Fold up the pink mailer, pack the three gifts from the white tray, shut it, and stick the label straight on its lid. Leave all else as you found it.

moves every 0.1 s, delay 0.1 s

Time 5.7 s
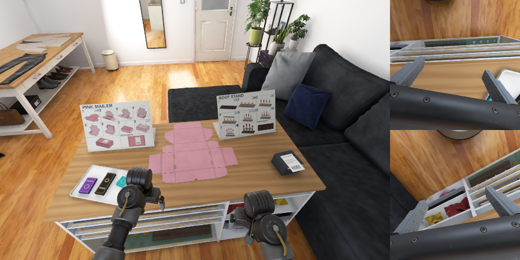C542 R548694318500600500401500516110e559649242 L448696343500600500401500516110e437648267 E509542

hold
B503500496
B511500485
B523499470
L502501503 B534499455
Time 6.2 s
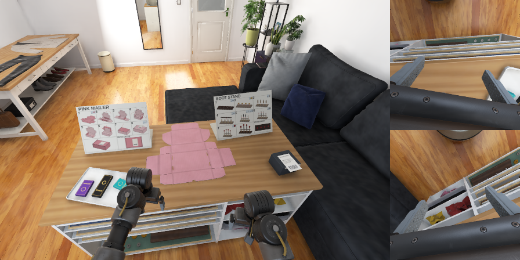C541 R548693319500600500401500516110e560649244 L449696344500600500401500516110e438648269 E509542

R503502504 L503502505 B543498444
R503502503 L503502504 B548497436
B553496429
R501500498 B555496427
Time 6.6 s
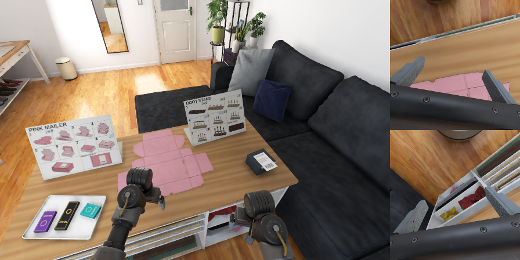C542 R548694318500600500401500516110e558649240 L449696343500600500401500516110e436648262 E509542

B554496430
L501500500 B551497434
B546497441
B537498452
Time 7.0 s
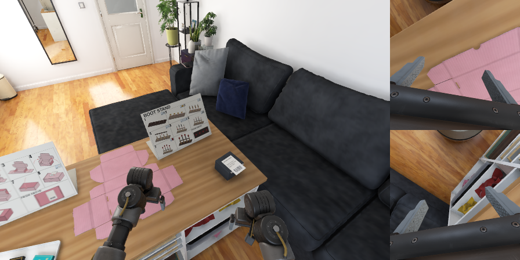C542 R548694318500600500401500516110e559649241 L449697343500600499401500516110e437648266 E509542

L499498497 B528499464
B516499479
R498498497 B506499492
R497498498 L497499497 B500499506
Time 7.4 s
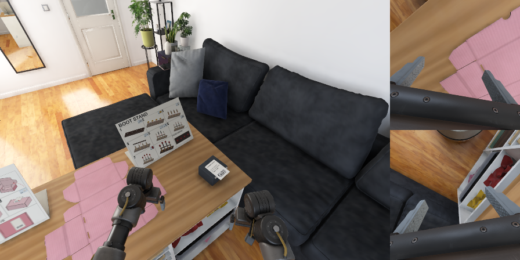C542 R548694318500600500401500516110e558649241 L448696343500600499401500516110e437648265 E509542

B499499519
B500499530
L500500501 B500499540
R500501502 B500499551
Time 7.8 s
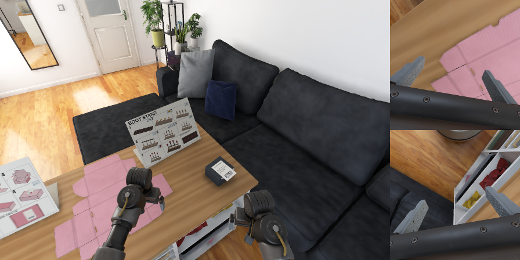C541 R548694319500600500401500516110e559649241 L448696344500600500401500516110e438648268 E509542

L499500500 B500499559
B500499567
L498500499 B500499572
R499500500 B500499576
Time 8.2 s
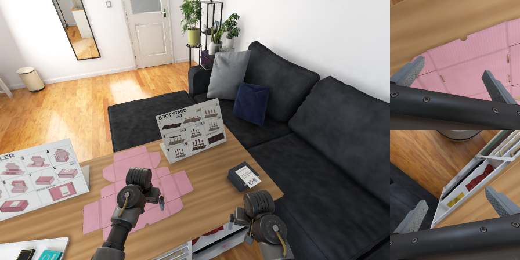C542 R548694318500600500401500516110e560649240 L448696343500600500401500516110e439648268 E509542

B500499577
B501499577
R500499500 B501499576
B501499574
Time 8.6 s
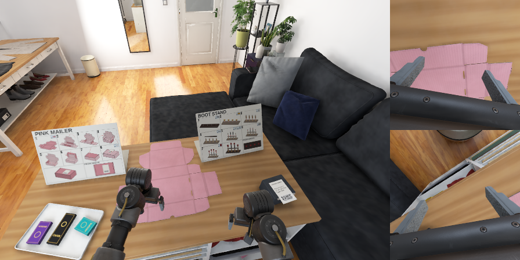C542 R547694319500600500401500516110e560649240 L448696343500600500401500516110e439648268 E509542

B500499570
B500499563
B501499554
R501500499 B501499545
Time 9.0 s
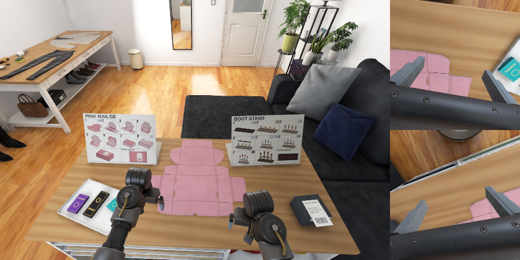C542 R548694319500600500401500516110e560649241 L448696343500600500401500516110e439648268 E509542

B501499535
L502500500 B501499524
R501500499 L502499500 B501499512
R502500499
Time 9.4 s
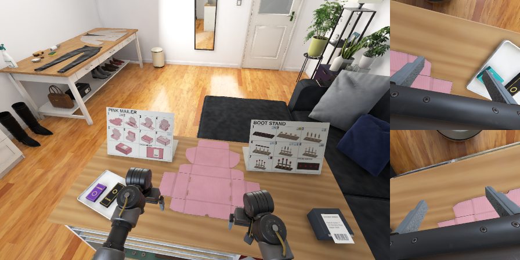C542 R548694318500600500401500516110e559649242 L448696343500600500401500516110e438648267 E509542

hold
hold
hold
hold
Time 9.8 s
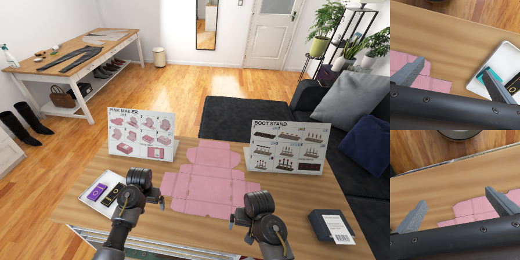C542 R548694318500600500401500516110e559649242 L448696343500600500401500516110e437648267 E509542

B500500500 E498502
E485514
E468529
E460537
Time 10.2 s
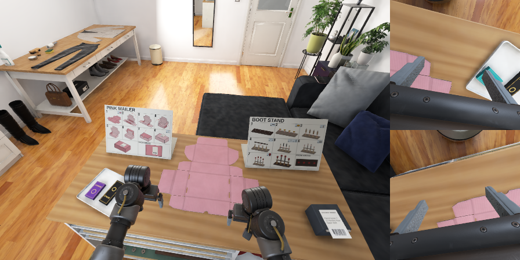C544 R543693321500600500401500511110e558648246 L442695341500600500401500511110e436647264 E506544

E468529
hold
hold
hold
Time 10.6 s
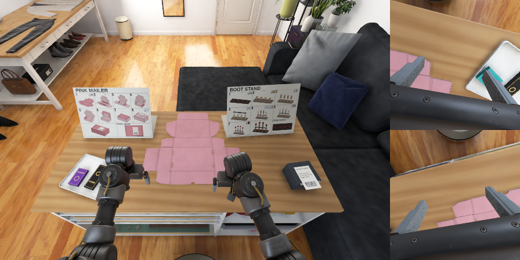C550 R533691327500600500400500501110e556646253 L431693336500600500400500501110e432645258 E500550

hold
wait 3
L501499502501501500500
L504497507502503501500
L509494515503506501500
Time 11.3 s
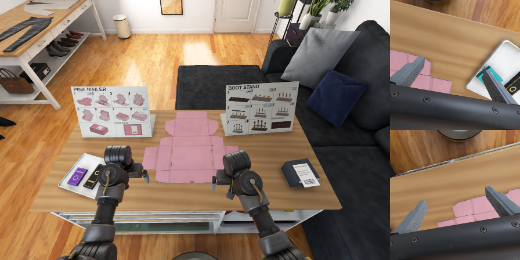C550 R533691327500600500400500500110e556646253 L431693336500600501400500501110e432645258 E500550

L514491523505510502500
L519488531508514503500
L523484537510517504500
L529480543512521505500
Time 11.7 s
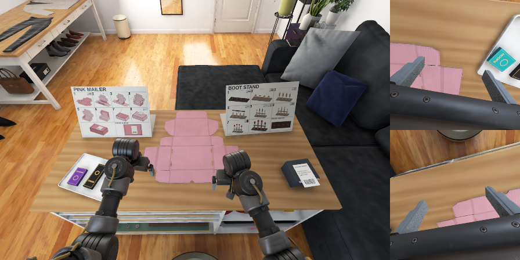C550 R533691327500600500400500500110e556646253 L437689346497599510401496517110e432644263 E500550

L534476547513524506500
L537473549514526508500
L542469551516529510500
L546466551517532511500e500483534
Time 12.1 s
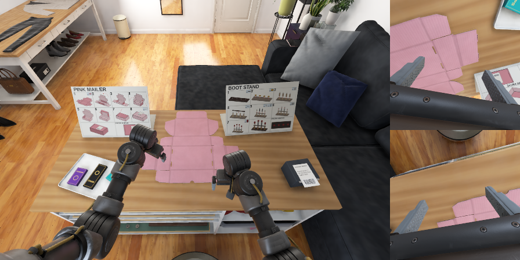C550 R533691327500600500400500500110e556646253 L451679366494595530414480547110e431639275 E500550

L548465548517534513500e502481534
L550463546518535516500e500477536
L549463543519536519500e497473537
L547465539518537521500e497471536
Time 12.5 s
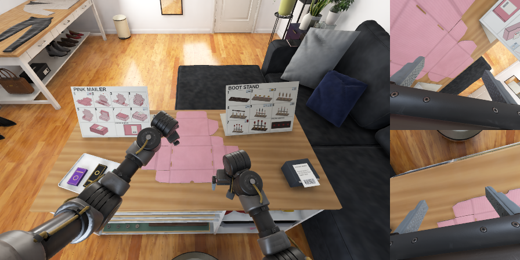C550 R533691327500600500400500500110e556646253 L474662388496581558459446573110e430628294 E500550

L543468536518537523500e496468536
L537472532517536525500e494465535
L531475529517535527500e494463533
L524477528516535529500e493460532
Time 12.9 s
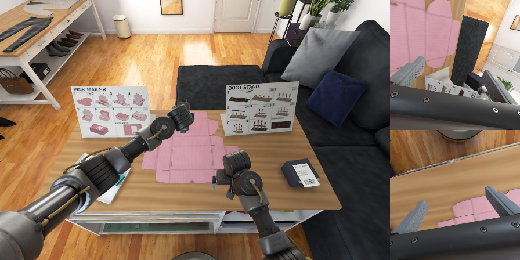C550 R533691327500600500400500500110e556646253 L490650402505565576520425563110e429613309 E500550

L517479527515534530500e493457531
L511478526514532529500e493454529
L508475525512531528500e494449528
L504474521509529526500e495444526
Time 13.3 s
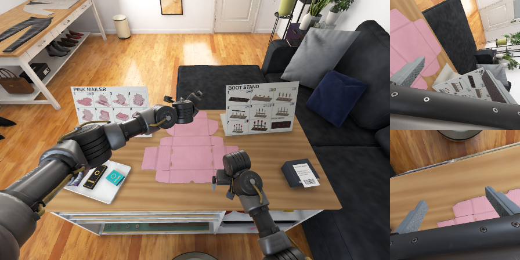C550 R533691327500600500400500500110e556646253 L495643411516554583567433531110e427600318 E500550

L500474516504526523500e496443522
L493475511500522521500e498443518
L485476508497518519500e498443514
L475478506494513517500e499445510
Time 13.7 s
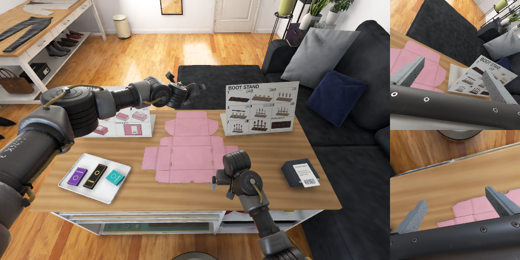C550 R533691327500600500400500500110e556646253 L494632418527556578591458499110e425576327 E500550

L467477505493508516500e499447506
L462476504492504516500e501452503
L458476503492502515500e501455501
L457475502493499513500e499459498
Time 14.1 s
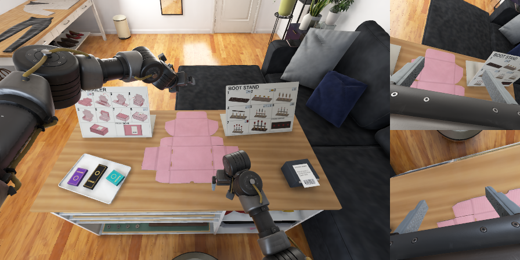C550 R533691327500600500400500500110e556645253 L480623420520569570598480491110e424555330 E500550

L458475502494497511500e498464496
L461476500495496509500e500468497
L466479500495496508500e500474495
L473482499496496506500e502480497
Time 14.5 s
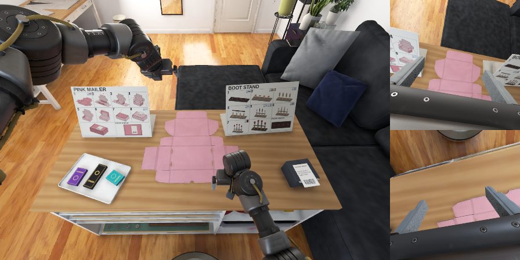C550 R533691327500600500400500500110e556646253 L461612421506577564600495497110e424537329 E500550

L480487499497497505500e501486497
L487491499e501490499
L494496500499499502500e502496499
L498499500
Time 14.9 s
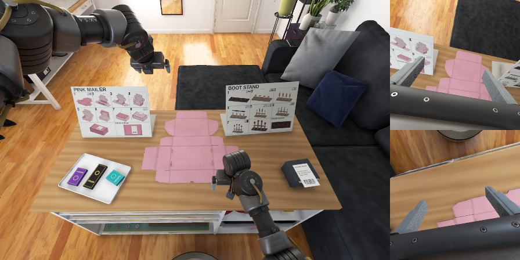C550 R533691327500600500400500500110e556646253 L455608420500579562600500500110e423533328 E500550

L500500500500500500500
hold
L501500499
hold
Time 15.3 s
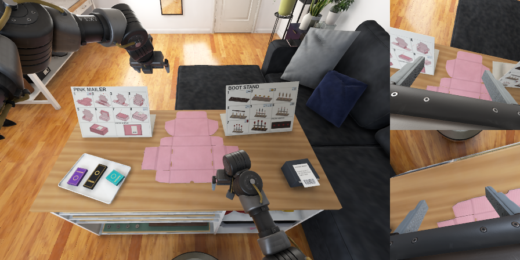C550 R533691327500600500400500500110e556646253 L455608420500579562600500500110e424533328 E500550

R500498503501499500500
R500495509503497499500
R500491518505495498500
R499487526507492497500
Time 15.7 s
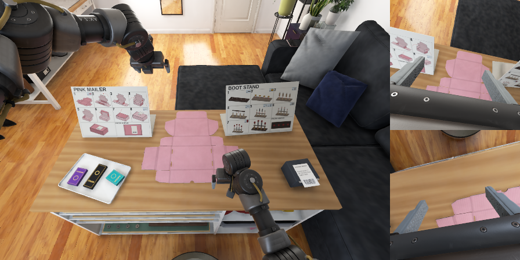C550 R533690329501600503400501497110e557646254 L455608420500579562600500500110e424533328 E500550

R498481535510489496500
R496475542513485494500
R492469549515482493500
R485466553516478493500 L500500500
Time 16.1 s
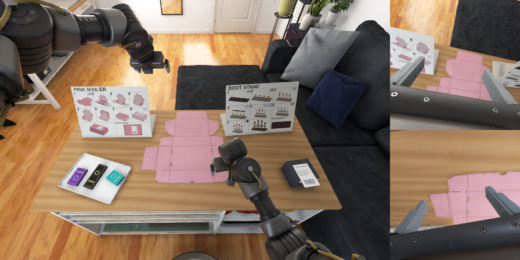C550 R531681345506598519402510480110e560643264 L455608420500579562600500500110e424533328 E500550

R476460557519474492500
R464456557521470491500
R454454555521466490500
R446452551522462489500
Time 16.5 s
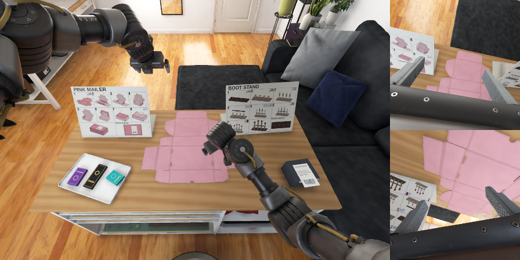C550 R517662371504586550423535446110e564633287 L455608420500579562600500500110e424533328 E500550

R443453543522460487500
R443456536521459484500
R446460531520458480500e503455546
R454466526519458478500e504450544
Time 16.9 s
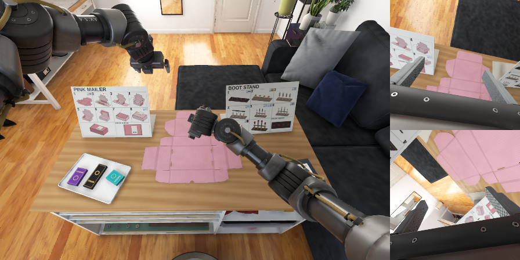C550 R497646386489571569465562430110e565621301 L455608420500579562600500500110e424533328 E500550

R465472522517459476500e506447540
R477479519515462473500e505445535
R491485518513465472500e505444531
R503488520510468471500e505441527
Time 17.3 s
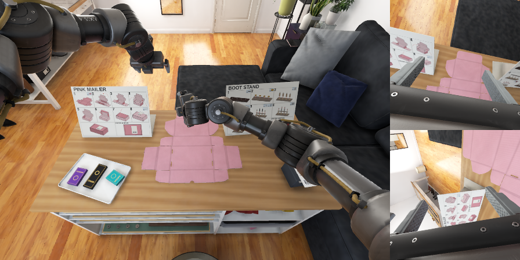C550 R484635396471561574536578449110e568594321 L455608420500579562600500500110e424532328 E500550

R516490521507471470500e504441522
R527490522505475470500e504442517
R538488523504478471500e505444513
R545485524502481472500e503444509
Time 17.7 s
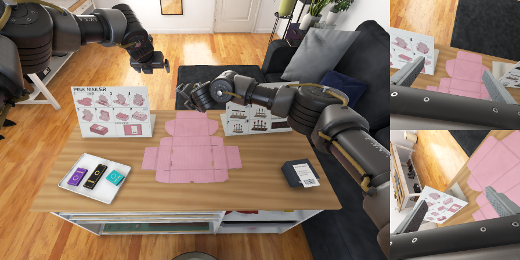C550 R494630405472567568580556478110e569570329 L455608420500579562600500500110e424533328 E500550

R550482523501485474500e502447506
R553477522500488475500e500452504
R553474520499491478500e500458501
R550471518498493481500e499461499
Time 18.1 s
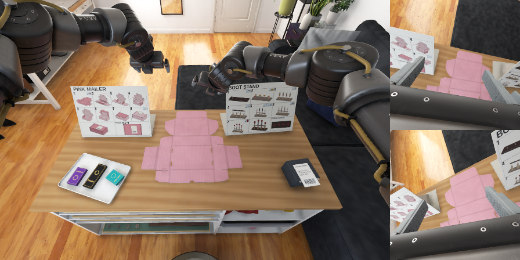C550 R516621415485575564597524495110e570549330 L455607420500579562600500500110e424532328 E500550

R546473513498496484500e500467497
R540474511499497487500e500472497
R533477508499498490500e500477497
R525482505499499492500e499482497
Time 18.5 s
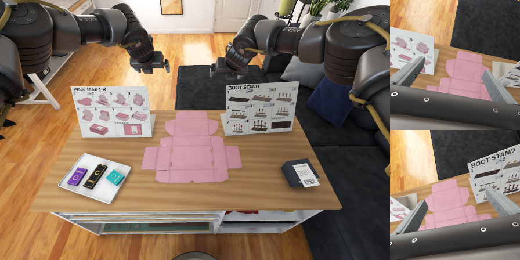C550 R532612419495578562600506500110e571540329 L455608420500579562600500500110e424533328 E500550

R516488503499500495500
R508494502
hold
hold
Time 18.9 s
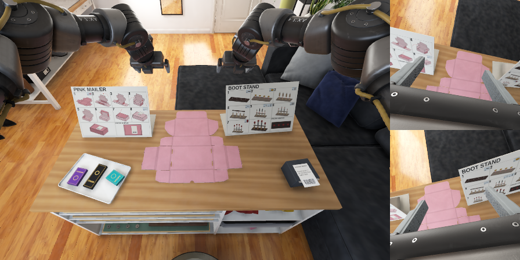C550 R538608421500579561600500500110e571535328 L455608420500579562600500500110e424533328 E500550

hold
R499506501500500500478 L500505502500500500478
R499511503500500500460 L500511504500500500460e500516503
R500515505500500500460 L500515505500500500460
R500515506501500499460 L499515505500499500460
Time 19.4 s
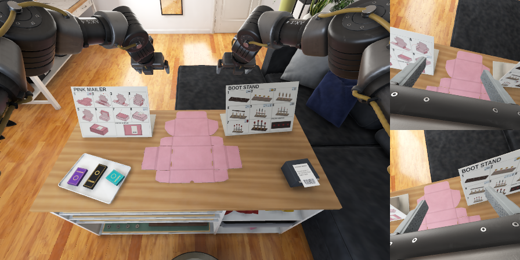C550 R537610422500579561600500500095e569538329 L455610422500579561600500500091e424537329 E500550

R500515505501500499460 L500514505500500500461
R500514504500500500460 L500514504500500500460
R500513504500500501463 L500513504501500500468
R500513504500500500460 L500513504501500500460
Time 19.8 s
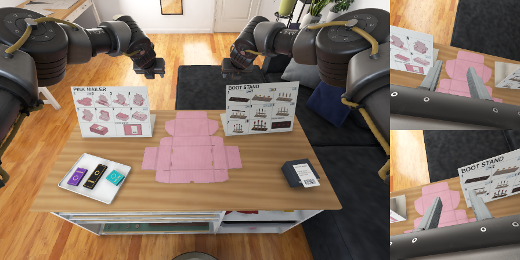C550 R537617424500579562600500500037e567543330 L455617423500579561600500500033e426542330 E500550

R500514504500500500470 L500515505500500500500
R499513505e496516501 L500513505
R500509503 L500509502
hold
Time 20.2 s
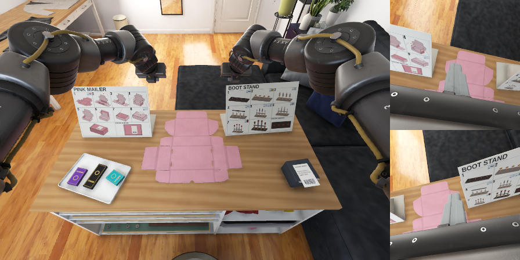C550 R538621425500579562600500500000e565547330 L455622425500579561600500500000e428546330 E500550

hold
hold
hold
hold
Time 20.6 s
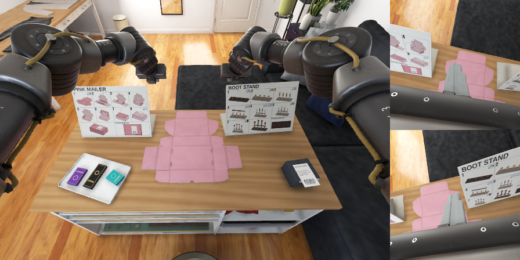C550 R538622426500579562600500500000e565548330 L455622425500579562600500500000e428547330 E500550

L500501501
R500503500 L500502501
R500506500e500507500 L500505500e499508500
R500510499e500511500 L500510499e498512500
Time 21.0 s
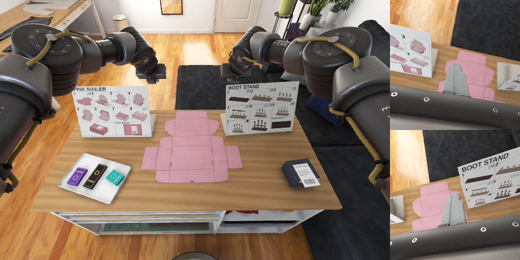C550 R538622425500579562600500500000e565548330 L455623425500579562600500500000e428547330 E500550

R500514500e500515500 L499515499e499516500
R500518500e501518500 L500518500e500518500
R500522500e500522500 L500522501e501522500
R500525500e500525500 L500525501e501525500
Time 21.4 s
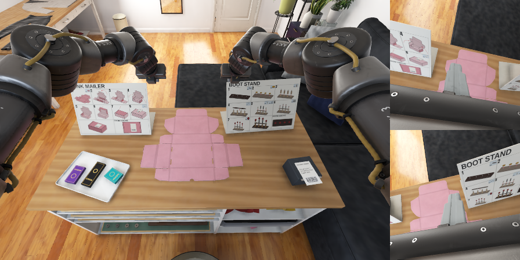C550 R538622425500579562600500500000e565549330 L455622425500579562600500500000e428548330 E500550

R500529500e499528500 L501529499e501528500
R500528500e499527500 L500528499e500527500
R500525500e500525500 L500525500e500525500
R499522500e500522500 L500522500e500523500
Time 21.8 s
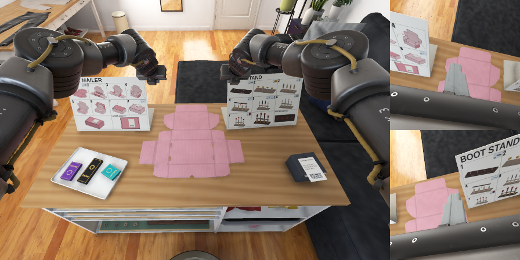C550 R538624426500579562600500500000e565550330 L455624425500579561600500500000e428548330 E500550

R500520499e500520500 L500520500e500520500
R500518499e500518500 L500517499e500518500
R500519499e500520500 L500518500e500519500
R500521500e500522500 L500521500e500522500
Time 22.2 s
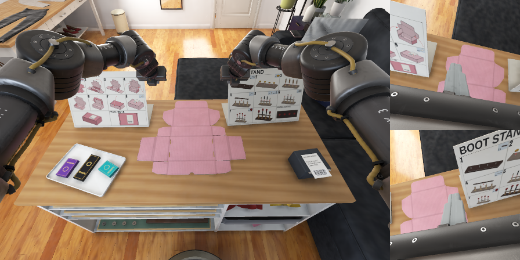C550 R538624426500579562600500500000e565550330 L455624425500579562600500500000e428549330 E500550

R500522500e500522500 L500522500e500522500
R500521500e500521500 L500521500e500521500
R500520500e500520500 L500520500e500519499
R500520500e500521500 L500521499e500521500
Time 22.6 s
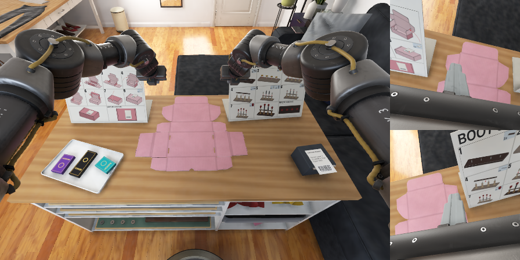C550 R537624425500579562600500500000e565550330 L455624425500579562600500500000e428549330 E500550

R500522499e500523500 L500522499e500523500
R500523500e500524500 L500523500e500524500
R500523500e500524500 L500523500e500524500
R500525500e500525500 L500525500e500525500
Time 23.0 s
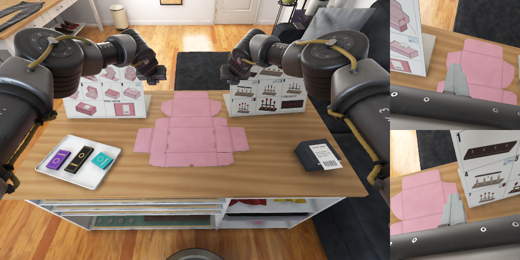C550 R538624426500579562600500500000e565549330 L455624425500579562600500500000e428548331 E500550

R500524500e500524500 L500524500e500524500
R500520500e500520500 L500520500e501520500
R500518499e500518500 L500518500e500518500
R500521499e500520500 L500520499e499521500
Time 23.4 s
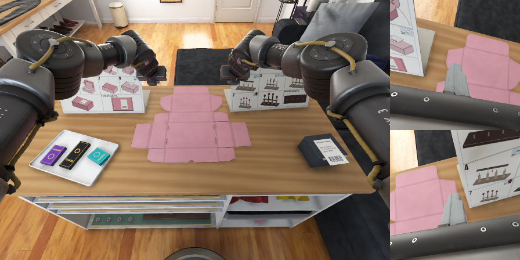C550 R538625426500579562600500500000e565550330 L455625425500579562600500500000e429549330 E500550

R500520500e500520500 L500519499e499520500
R500518500e500518500 L500518500e500518500
R500519499e500520500 L500520500e500519500
R500519499e500520500 L500520499e500520500
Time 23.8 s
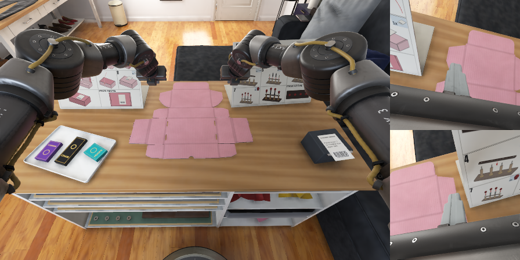C550 R538624425500579562600500500000e565551330 L455624425500579562600500500000e428550330 E500550

R500520500e500521500 L500519500e500520500
R500520500e500521500 L500519500e500521500
R500517500e501519500 L500517500e500519500
R500512500e501514500 L500513500e500515500
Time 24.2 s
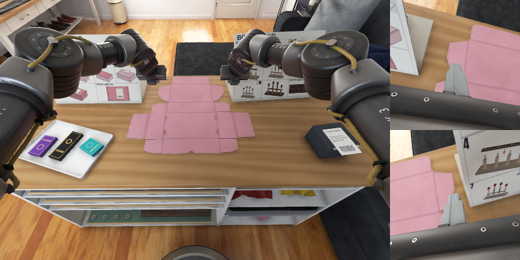C550 R538623425500579562600500500000e565550330 L455623425500579562600500500000e428549330 E500550

R500507500e500509500 L500508500
R500503500 L500503500
L500502499
hold
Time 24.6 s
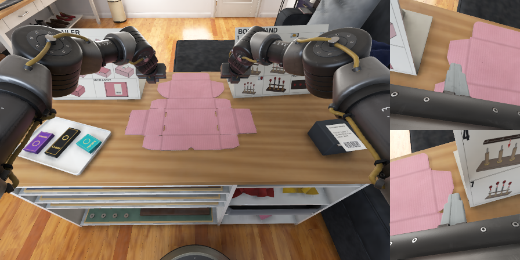C550 R537622426500579562600500500000e565549330 L455622426500579562600500500000e428547330 E500550

hold
hold
R495520501 L498520500
R490540501 L497540499500499500500
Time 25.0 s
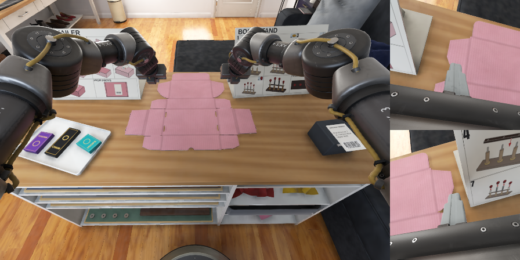C550 R537623426500579562600500500000e565549330 L455623425500579562600500500000e428548330 E500550

R487551502500499499500 L497551499
R489545503 L498545500e506537499
R490531499 L503531498
R490518496 L508518496
